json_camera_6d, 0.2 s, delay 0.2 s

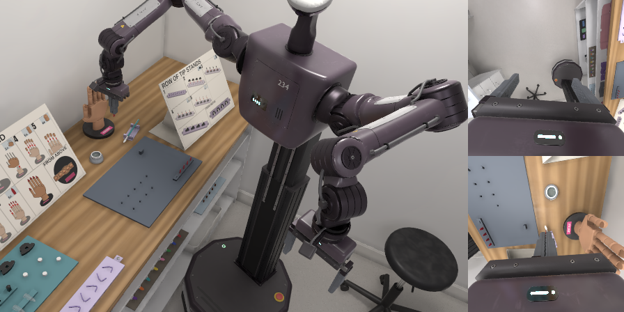R -450 -173 1620, -15 74 66, -88 -40 25, 1. L 158 229 898, -15 73 66, -71 -55 44, 110. Base. Camera 2064, 15 -73 -66
{"right": {"position": [-0.450, -0.173, 1.620], "rotation": [-0.444, 0.547, -0.710, -0.884, -0.398, 0.246], "gripper": 0.001}, "left": {"position": [0.158, 0.229, 0.898], "rotation": [-0.687, 0.403, -0.604, -0.709, -0.550, 0.440], "gripper": 0.110}, "base": [0.000, 0.000, 0.000]}

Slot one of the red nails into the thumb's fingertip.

{"right": {"position": [-0.541, -0.225, 1.634], "rotation": [-0.456, 0.544, -0.704, -0.876, -0.415, 0.247], "gripper": 0.000}, "left": {"position": [0.158, 0.229, 0.898], "rotation": [-0.687, 0.402, -0.605, -0.709, -0.550, 0.440], "gripper": 0.110}, "base": [0.000, 0.000, 0.000]}
